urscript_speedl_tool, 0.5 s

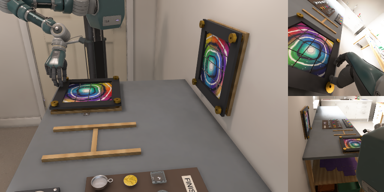R -365 404 917, 0 100 -1, -4 -1 -100, 39, tips 18 24 124, 24 78 125, 7 78 125, -10 40 66, -21 39 60. Base. Camera 452, 1 46 89, 100 -2 0

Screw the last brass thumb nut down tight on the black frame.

speedl(in_tool([-0.005, -0.039, 0.000, 0.00, 0.00, 0.00]), a=5)
rq_move(127)
set_thumb([-0.005, -0.017, 0.002])
set_index([0.000, 0.000, 0.000])
set_middle([0.000, 0.000, 0.000])
set_ring([0.000, 0.000, 0.000])
set_little([0.000, 0.000, 0.000])
set_base([0.000, -0.001, -0.004])
